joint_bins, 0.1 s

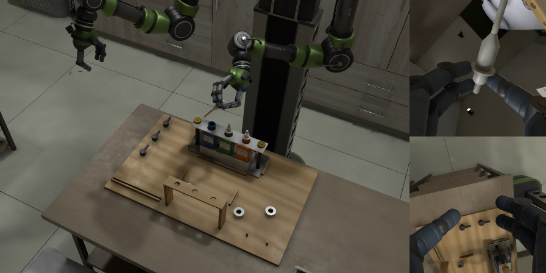R joints 37 18 108 16 -98 154, 478 -501 322, -14 1 -99, -99 9 14, 39, tips 0 -28 145, 12 28 147, -12 28 146. L joints -61 -10 114 -61 -97 19, 455 -14 327, 99 -6 -9, -2 75 -66, 12, tips 0 17 145, 12 -14 146, -12 -10 147. Torso joints 785. Base. Camera 1427 415 1298, -61 -31 -73, -46 89 1

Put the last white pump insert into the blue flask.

128 128 128 128 128 128 80 128 128 128 128 128 128 128 128 128 117 130 114 105 124 114 0 128 128 128 128 128 128 128 128 128 128 128 128 128
